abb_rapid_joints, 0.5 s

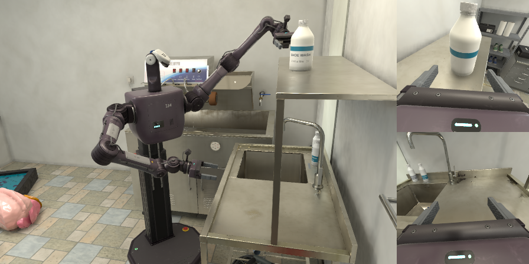R joints 75 31 -124 115 38 -27 -117, 450 117 967, 58 79 -18, 80 -60 -1, 110. L joints 165 46 -141 28 -77 67 -118, 513 535 1538, 86 -42 -30, -44 -90 0, 110. Torso joints 736. Camera 1576 -600 1656, -82 46 -34, 51 86 -5
T_ROB_R: MoveAbsJ [74.9,30.7,-124.5,114.8,37.9,-27.3,-116.8], vmax, fine, tool0;
T_ROB_R: g_MoveTo 110.0;
T_ROB_L: MoveAbsJ [165.1,46.1,-141.4,27.6,-77.2,67.3,-118.3], vmax, fine, tool0;
T_ROB_L: g_MoveTo 110.0;
Set_torso [735.9];

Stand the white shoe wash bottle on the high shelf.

T_ROB_R: MoveAbsJ [74.8,30.7,-124.5,114.9,37.9,-27.4,-116.9], vmax, fine, tool0;
T_ROB_L: MoveAbsJ [165.3,46.4,-140.5,27.9,-77.8,66.3,-118.6], vmax, fine, tool0;
